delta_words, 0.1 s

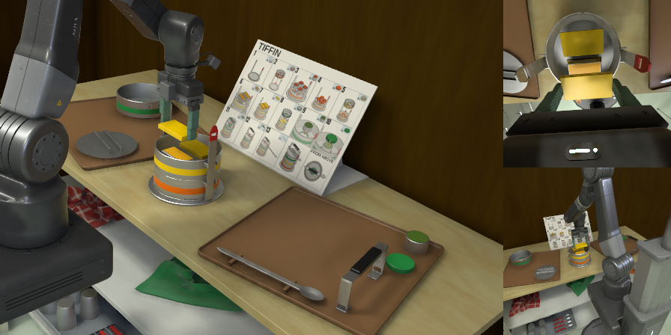R -106 621 1384, 1 100 0, 69 -1 -72, 86. Base. Camera 1552, 5 46 89, 100 -10 0

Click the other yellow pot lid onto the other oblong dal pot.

R right 1 down 1 away 9 tipaway 0 close 13 B500500500
